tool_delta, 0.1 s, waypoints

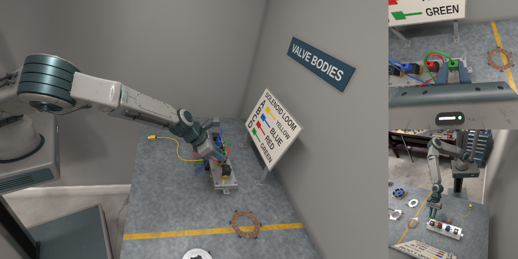R 147 536 576, 72 69 9, 11 1 -99, 21. Base. Camera 684, 5 59 81, 100 -8 0

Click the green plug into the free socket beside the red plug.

R499501526500505499479 B500500500
